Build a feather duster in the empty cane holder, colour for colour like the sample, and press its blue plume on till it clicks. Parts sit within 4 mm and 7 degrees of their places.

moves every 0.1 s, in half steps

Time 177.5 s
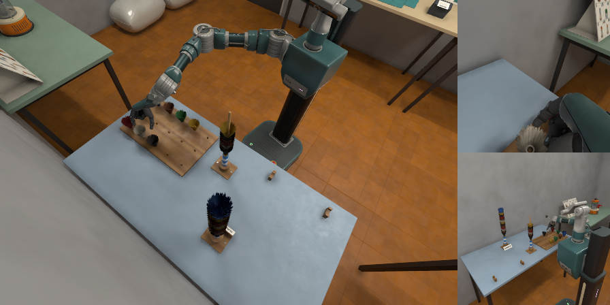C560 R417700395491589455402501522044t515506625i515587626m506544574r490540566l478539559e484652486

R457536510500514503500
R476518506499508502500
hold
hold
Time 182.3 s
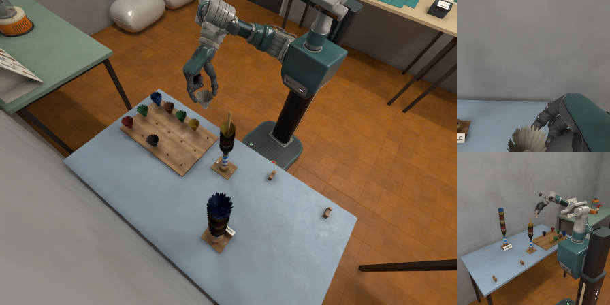C560 R492623370524589462415500447033t515514625i515579625m506544569r490541562l479540556e490619475

R576430474500480500500
R561444479500482500500
R544460486500488500500
R525480493498494499500
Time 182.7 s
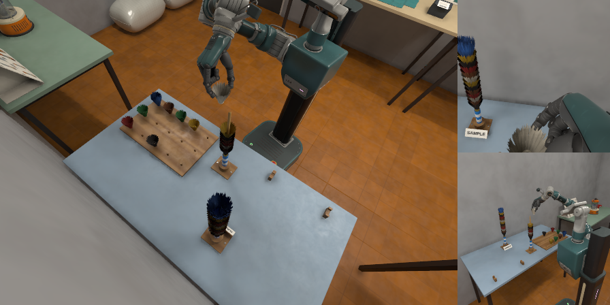C560 R504612366528589465421500438033t515514625i515579625m506544569r490541562l479540556e494613468

hold
Rt499503500
hold
hold
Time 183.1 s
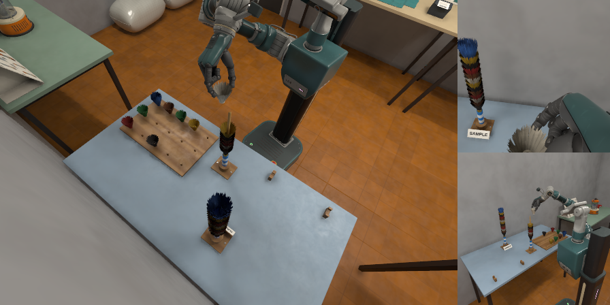C560 R504612366528589464421500438033t514513625i515579625m506544569r490541562l479540556e495613467

hold
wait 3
R521504482
R536508465
R539508462
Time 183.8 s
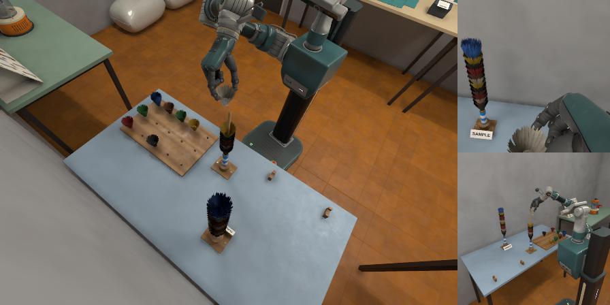C560 R507613362528589464422500438033t514513625i515578625m506544569r490541562l479540556e496612464

R529506473
R515506486
R505506494
R501508498
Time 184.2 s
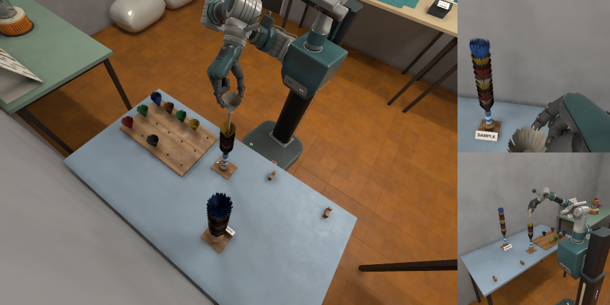C560 R511614358528589464421500438033t514513625i515578625m506544569r490541562l479540556e497612461

R501508498
R501510498
R503512500e496502505
R504526501e492508509
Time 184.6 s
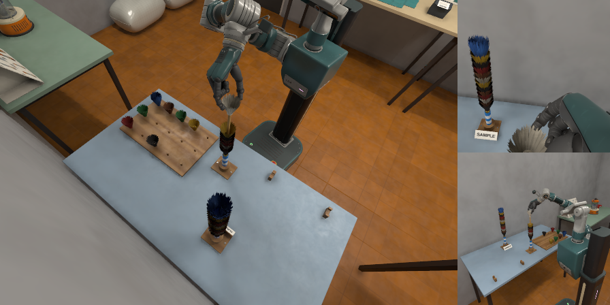C560 R510617358528589464421500438033t514513625i515578625m506544569r490541562l479540556e496613461

R504542501t501504499
R503566500
R501580498
R503584500
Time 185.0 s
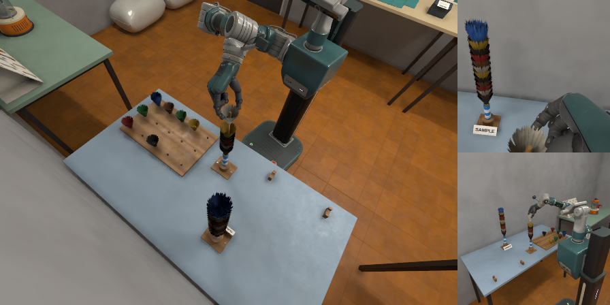C560 R510629358528589464421500438032t515514624i515579625m506544569r490541562l479540556e493618464

R504578501
R504560501
R503542500t500502500i500497500
R503520500t500501500i500499500
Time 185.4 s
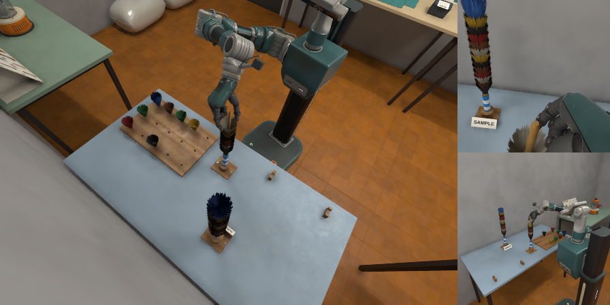C560 R510642358528589464421500438032t515514624i515579625m506544569r490541562l479540556e490624466

Rt500499500i500501500
Rt500499500i500501500
R503498500t500498500i500502500
Rt500497500i500503500
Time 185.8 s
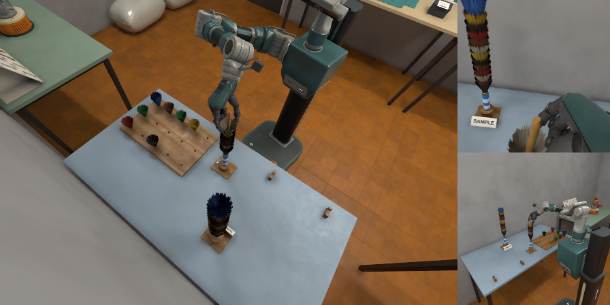C560 R510643358528589464421500438035t515512624i515580625m506544569r490541562l479540556e490625466

Rt500495500i500506500m500500501r500500501
Rm500500503r500500502l500500502
Rm500500504
Rr500500502
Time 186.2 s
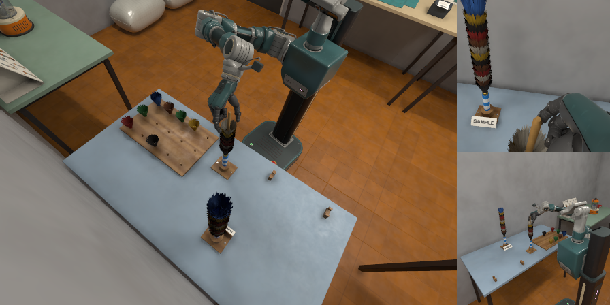C560 R510643358528589464421500438042t515508624i515586625m506543572r490541563l479540557e490625466

Rm500500502r500500502l500500501
hold
Rr500499501l500499501
Rr500499501
hold
R500498503t500499500i500501500l501500501
R491494516
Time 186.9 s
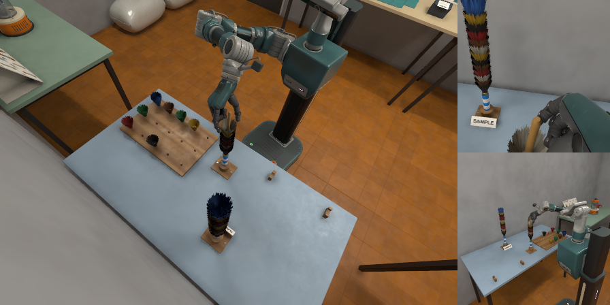C560 R510643358528589464421500438043t515507624i515586625m506543574r490540566l478539559e490625466

R477492533500502500500
R459506552500510500500
R447526563499518502500
R441540570500524500500e487522576
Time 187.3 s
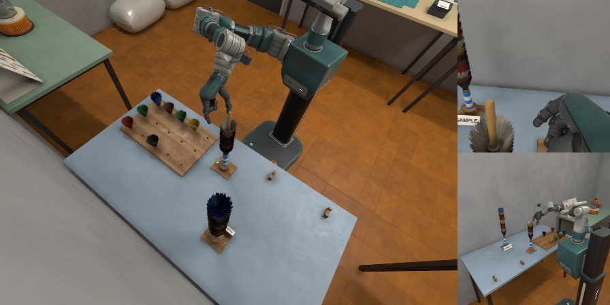C560 R500646370525589461416500445044t515507624i515587625m506543574r490540566l479539560e487627476

R437546572502524501500e490524579
R438546571502524501500e492528576
R438550571500524500500e496532574
R438550571500526500500
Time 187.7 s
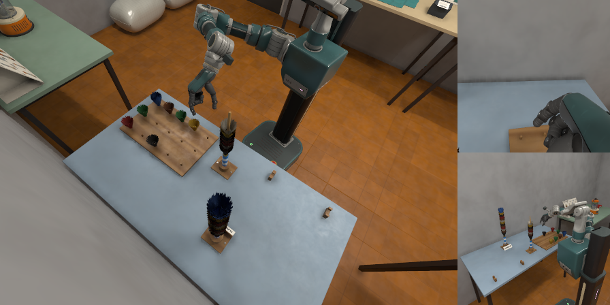C560 R487656385518589458408500461044t515507624i515587625m506543574r490540566l479539560e486633492

R438552571502526501500
R439552569502526501500
R439552569500524500500
R438552568500524500500
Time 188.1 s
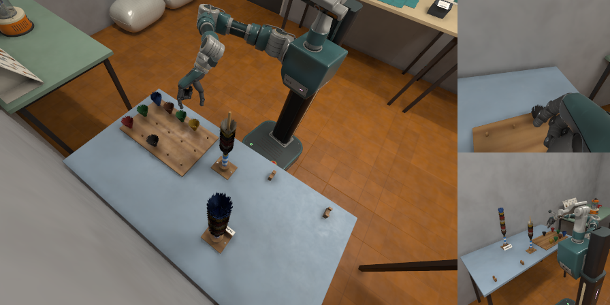C560 R475666398510589456403500477044t515507624i515587625m506543574r490540566l479539560e487640507

R438554568500526500500
R439556566502526501500
R439556566502526501500
R440558565500526500500
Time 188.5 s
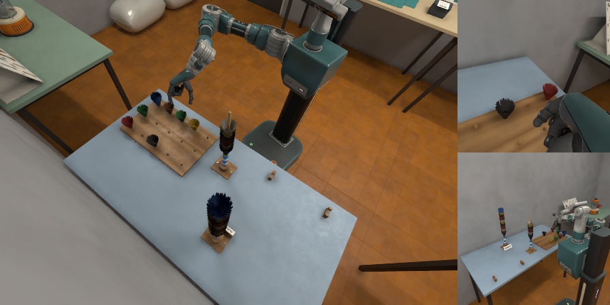C560 R459680414501589455400500497044t515507624i515587625m506543574r490540566l479539560e490646518

R440560565500526500500e518514540
R442562563500524500500
R443562562502524501500
R446564559502524501500
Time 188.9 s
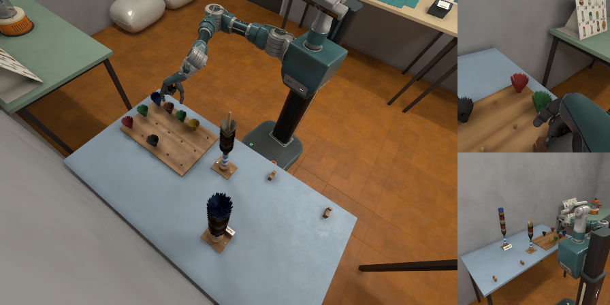C560 R446693427493589455401500515044t515507624i515587625m506543574r490540566l479539560e494649526

R448564553499524502500
R462558541499520502500
R478548526500516500500
R492526512
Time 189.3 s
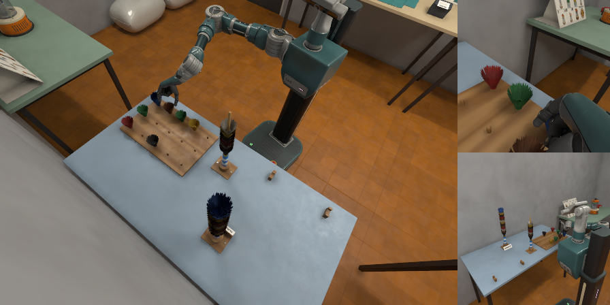C560 R439705435487589456404500528044t515507624i515587625m506543574r490540566l479539560e495652528

R500508503
hold
hold
R504512498
R506524500
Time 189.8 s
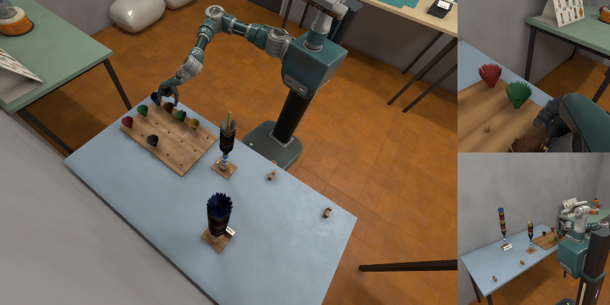C560 R439706435487589456404500528044t515507624i515587625m506543574r490540566l479539560e495652527

R504532501
R503528500
R503516500
R503504500
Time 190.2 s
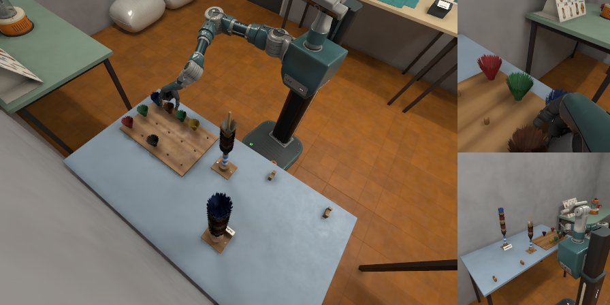C560 R439711435487589456404500528044t515507624i515587625m506543574r490540566l479539560e495654527

hold
Rt500503500i500497500
Rt500506500i500492500
Ri500495500
Rt500505500i500495500
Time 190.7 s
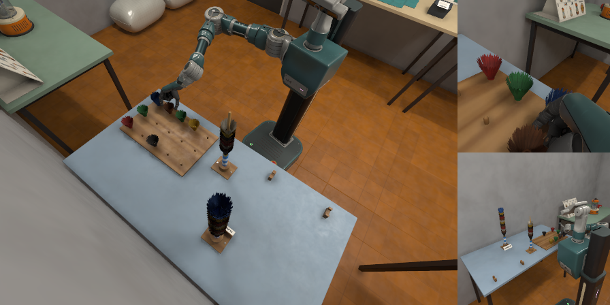C560 R439712435487589456404500528037t515510624i515582625m506543574r490540566l479539560e495654527

Rt500504500i500496500
Rt500504500
Rt500501500i500498500
Rt501502500i501497500m500500498r500500498l500500498
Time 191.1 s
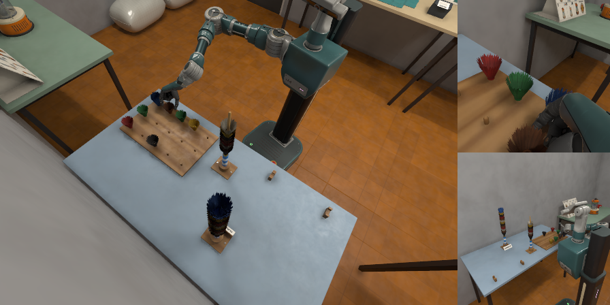C560 R439712435487589456404500528033t514513624i515579625m506543574r490540566l479539560e495654527

R503494500t501503500i501495500m500500497r500500497
R503476500m500500497l500500497
R504452498t500504500m500500498r500501498
R515428486502492501500m500500498r500501498
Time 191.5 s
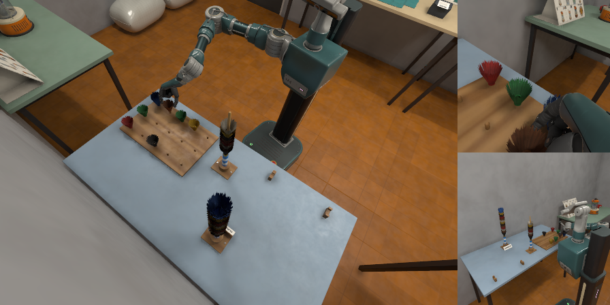C560 R440705435487589456404500528033t515513624i516578626m506544570r490540563l479539557e495653528

R527412473502482501500
R538406459500478500500
R548410452500476500500
R553414446500476500500e490476478
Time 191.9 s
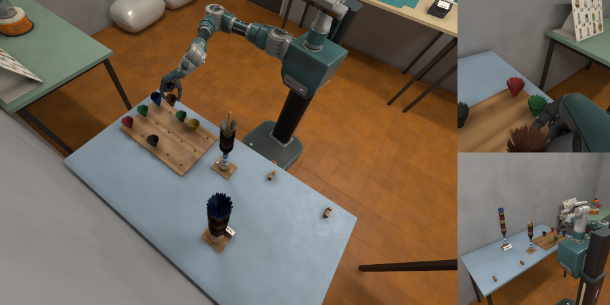C560 R446689427493589455401500514033t515513624i516578626m506544569r490541562l479539556e494650526

R554416444500476500500e487472470
R554418441500476500500e485472466
R557420441500476500500
R558420439500478500500
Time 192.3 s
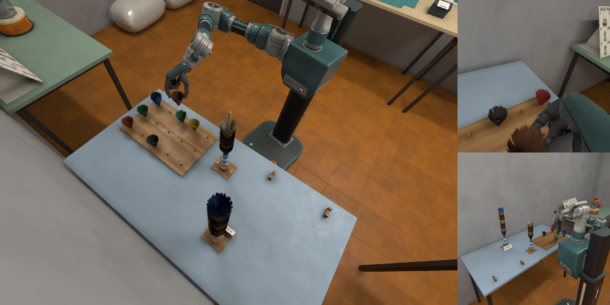C560 R459670413502589455400500495033t515513624i516578626m506544569r490541562l479539556e491644519

R558422439500478500500
R558424439500476500500
R558424439500476500500
R560422438500476500500e492460445
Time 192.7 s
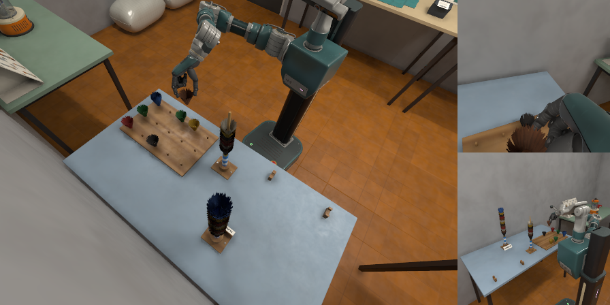C560 R470656402508589456402500480033t515513624i516578626m506544569r490541562l479539556e488637508

R560424438500476500500
R561424439500478500500
R561424439498478499500
R561424436498476499500
